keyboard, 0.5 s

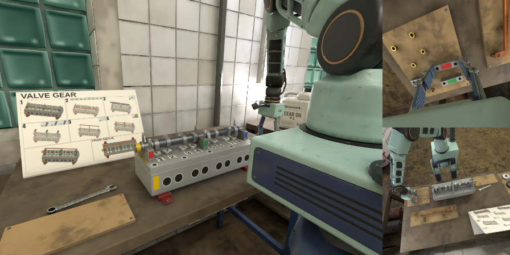R 361 295 860, 0 100 1, -46 -1 89, 71. Base. Camera 1159, 1 27 96, 100 -2 0

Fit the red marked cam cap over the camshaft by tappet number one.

> a42 r102 s29 q1 x10
